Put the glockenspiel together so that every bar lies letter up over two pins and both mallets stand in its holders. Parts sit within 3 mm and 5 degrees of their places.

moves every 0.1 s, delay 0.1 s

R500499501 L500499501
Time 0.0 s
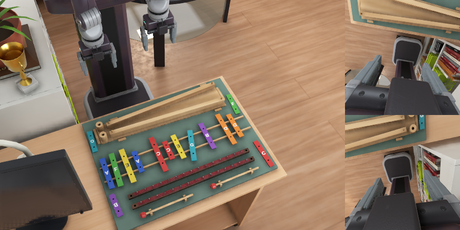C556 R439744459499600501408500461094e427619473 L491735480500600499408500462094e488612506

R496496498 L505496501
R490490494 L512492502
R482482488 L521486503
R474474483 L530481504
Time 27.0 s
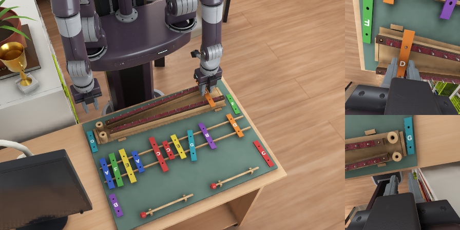C556 R429774437500600500408500460026e428651461 L537783466500600499408500460025e528661489

L493493478500503500511
L490497464500505500500
L488498453500507501500
L485499447500507501500
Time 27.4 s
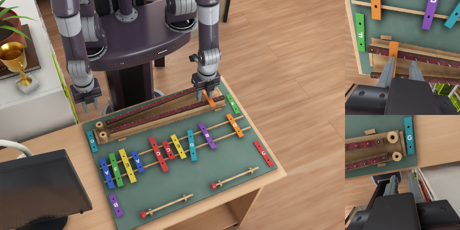C556 R429774437500600500408500460026e428651461 L532781448500600500405500468036e524663483

L484500444499507500500
L484500444499508500500
L484501445499508501500
L486504450499507501500
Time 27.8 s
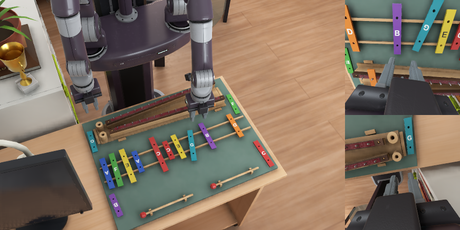C556 R429774437500600500408500460026e428651461 L526781427500600501402500478036e520671471

L488508458499507500500
L492512472498508500500
L496512486498507500500
L499508495499504500500
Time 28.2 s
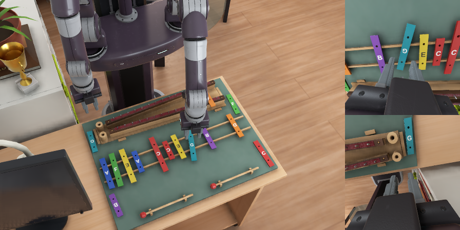C556 R429774437500600500408500460026e428651461 L522786414500600500401500488036e518679463

hold
hold
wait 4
L501499501
hold
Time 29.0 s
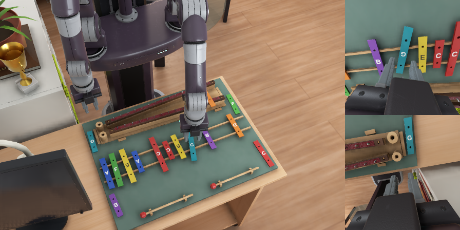C556 R429774437500600500408500460026e428651461 L523787413500600500401500490036e518680462

hold
hold
L500508502499500501493
L500516502
L500518502500500500500
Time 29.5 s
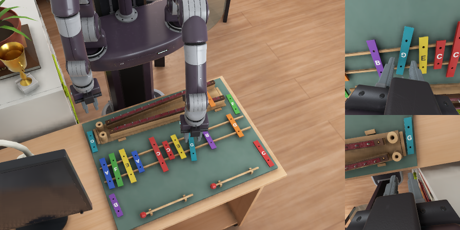C556 R429774437500600500408500460026e428651461 L523790414499600499401499490036e518682461

L500515501
L500508501
L500502502499500500471
L500499501
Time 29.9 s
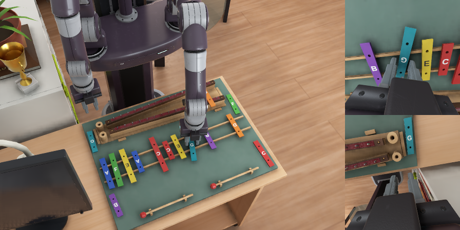C556 R429774437500600500408500460026e428651461 L523795414500600499401500490019e518685460

hold
hold
L500497501
L500489501
L500479502500501500500
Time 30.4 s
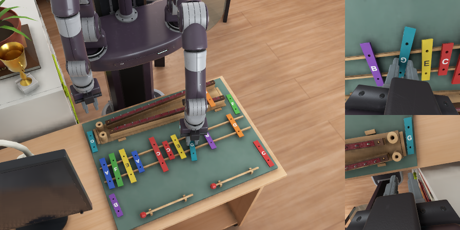C556 R429774437500600500408500460026e428651461 L523794414500600499401500490019e518684460

L500471504501505500500
L500469508501511500500
L499476517500525500500
L498486525500539500500
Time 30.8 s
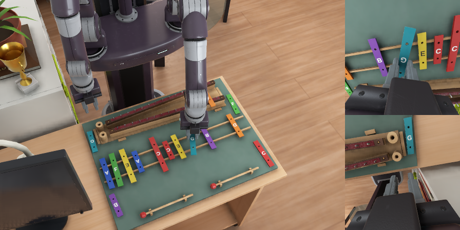C556 R429774437500600500408500460026e428651461 L522782417500600499400500510019e518674466

L498493529501546500500
L498496530501548500500
L497498530501549500500
L497499531500548500500
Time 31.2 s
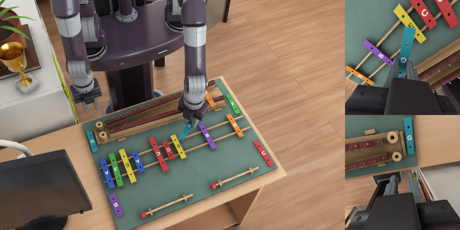C556 R429774437500600500408500460026e428651461 L521780430500600499431500572019e517668473

L497499531500548500500
L498499530500548500500
L498500529501548500500
L498500528500549500500
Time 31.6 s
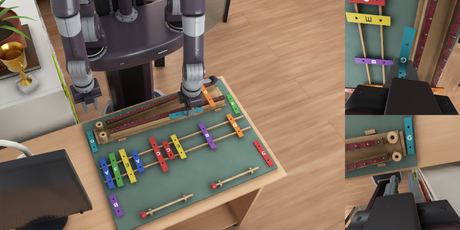C556 R429774437500600500408500460026e428651461 L520780441500600499487501599019e517664480

L498501524500549500500
L498501520500548500500
L498501517500548500500
L499501514500547500500
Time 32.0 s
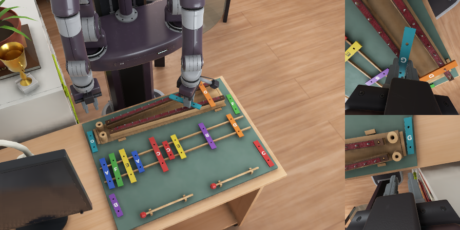C556 R429774437500600500408500460026e428651461 L519781450500600499556501583019e516662484

L500503510500541500500
L500503506500531500500
L500501502500517500500
L500500501
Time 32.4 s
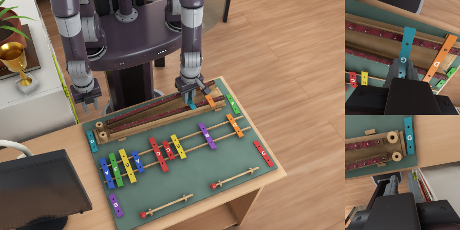C556 R429774437500600500408500460026e428651461 L519782454500600500591500541019e516662484

hold
hold
L499500501
L498501501
L499503501
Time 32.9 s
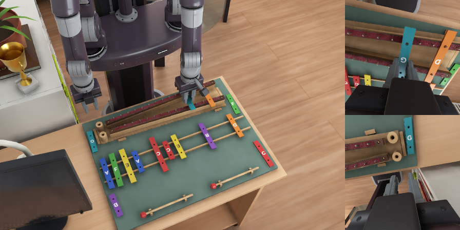C556 R429774437500600500408500460026e428651461 L519782454500600500592500540019e516662484

L500504501
L500505501
L500506501
L500505501
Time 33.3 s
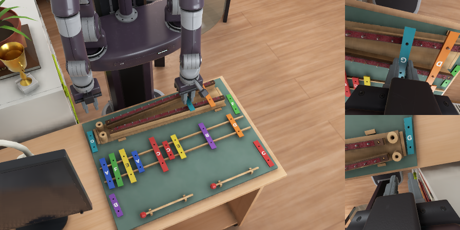C556 R429774437500600500408500460026e428651461 L519784454500600500592500540019e516664482

L500504501
hold
L500500501
hold
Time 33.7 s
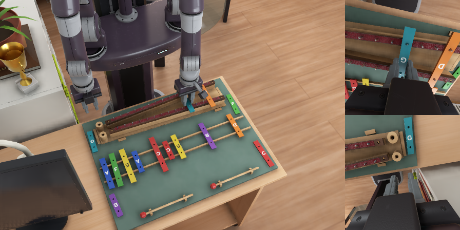C556 R429774437500600500408500460026e428651461 L519786454500600500592500540019e516665481

hold
L500499501500500500510
L500499501500500500506
hold
hold
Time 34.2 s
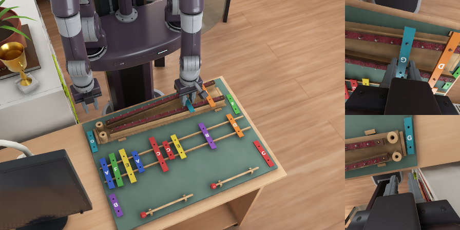C556 R429774437500600500408500460026e428651461 L519786454500600500592500540025e516665481

L500495501
L500487501
L498485496500499500500
L494491488500496500500
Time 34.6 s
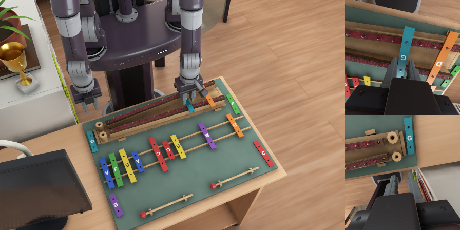C556 R429774437500600500408500460026e428651461 L518782453500600500591500541025e516662484

L490496481500485500511
L488498478500469500500
L487499474500458500500
L485499471500453500500
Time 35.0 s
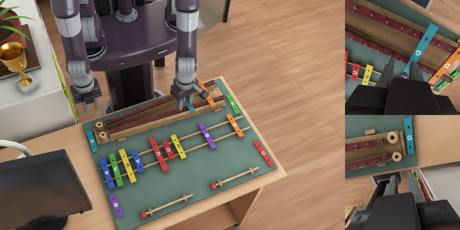C556 R429774437500600500408500460026e428651461 L513781444500600500568500573036e513664479

L484499470500452500500
L484499469499452500500
L484499468499452500500
L484500469499452500500
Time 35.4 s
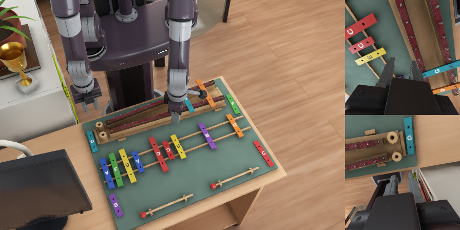C556 R429774437500600500408500460026e428651461 L506781430500600500503500600036e509669473

L483500468499451500500
L483499468500451500500
L484499469500452500500
L484500469499452500500
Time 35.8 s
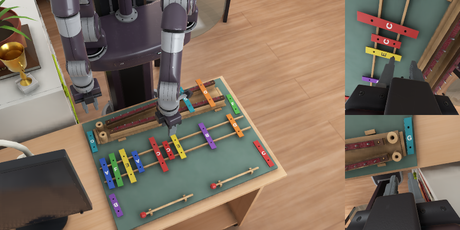C556 R429774437500600500408500460026e428651461 L499781416500600501436499577036e505676465

L485502471499452500500
L487504474499452500500
L489506479498452500500
L491509484498452500500
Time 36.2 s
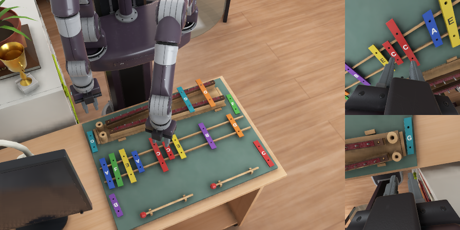C556 R429774437500600500408500460026e428651461 L493783404500600500401500515036e502684459

L495509490499456501500
L498508495499464501500
L500505499499476500500
L500502501499489500500
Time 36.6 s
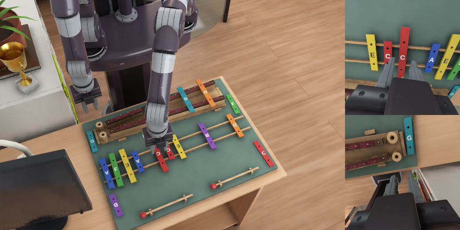C556 R429774437500600500408500460026e428651461 L491787401500600500408500461036e501689457

hold
hold
L501508500500501500493
L501516500
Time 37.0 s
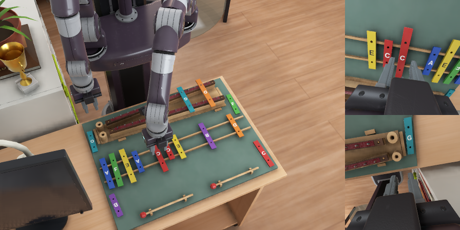C556 R429774437500600500408500460026e428651461 L491788401500600499408500460029e501690456

L501518501
L500515502
L500508501
L500502501499500500471
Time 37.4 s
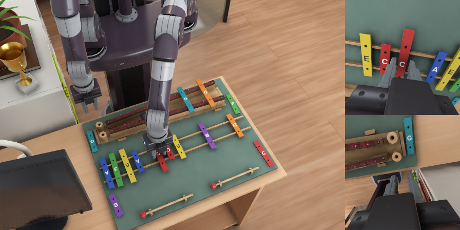C556 R429774437500600500408500460026e428651461 L491795401500600500408500461029e500694455

hold
hold
hold
L501498501
L501490501
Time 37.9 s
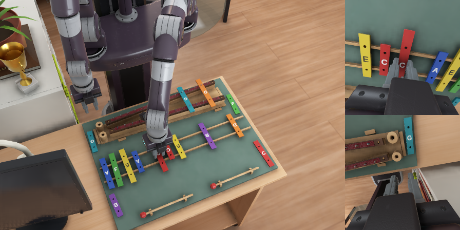C556 R429774437500600500408500460026e428651461 L491794401500600499408499461019e500694455

L501479502
L506468508
L513464517
L524474532
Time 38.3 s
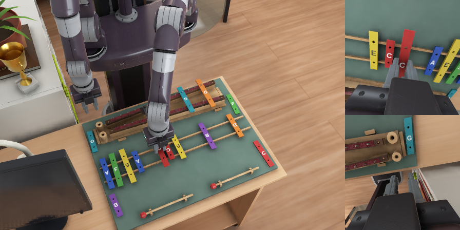C556 R429774437500600500408500460026e428651461 L494783404500600498408499461019e502683460

L533487544
L538495550
L539498551
L539499551
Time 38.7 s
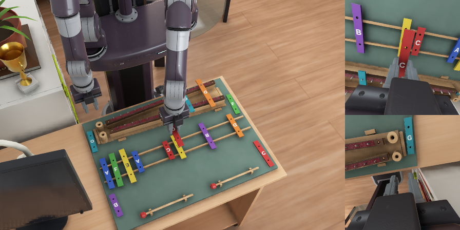C556 R429774437500600500408500460026e428651461 L509780423499600498408498461019e511670471

L539499551
L539500551e522483521
Re500499500 L539500552
L539500552
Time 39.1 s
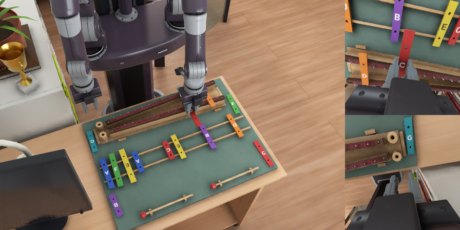C556 R429774437500600500408500460026e428651460 L528780447499600498408498461019e520663481

L537500551
L534500546
L530502540
L522504529
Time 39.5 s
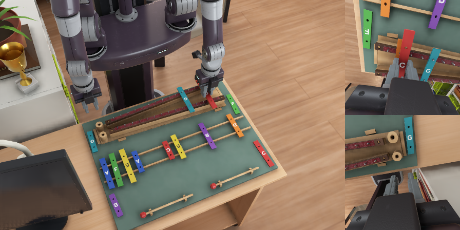C556 R429774437500600500408500460026e428651461 L541780464499600498408499461019e529660491

L513505518
L506503509
L502501504501500500500
hold
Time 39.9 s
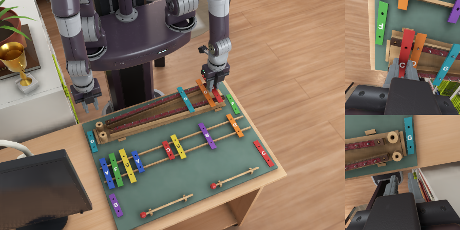C556 R429774437500600500408500460026e428651461 L544782469500600499408500461019e531660492

hold
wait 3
L499500500
hold
hold
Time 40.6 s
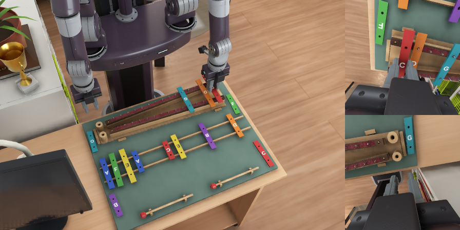C556 R429774437500600500408500460026e428651461 L544782468500600499408500461019e531660492

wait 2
L500500501
L500503501
L500505501
L500505501
L500505501
